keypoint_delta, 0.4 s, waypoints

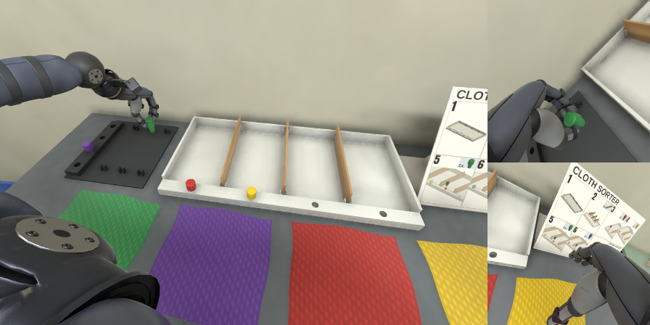R 461 330 194, 0 100 0, 53 0 85, 96, tips 15 -12 123, 21 106 124, 4 106 125, -13 107 122, -28 104 102. L -289 408 572, -1 100 0, -35 0 -94, 18, tips 15 -30 124, 24 -63 125, 6 -63 125, -10 -43 56, -22 -42 51. Base. Head 32 46. Camera 519, 0 72 70, 100 0 0

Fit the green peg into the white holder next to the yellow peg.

R500500500 L579500459503500516499500486t501489497i499506499m500505498r500500500l501501500 E499500
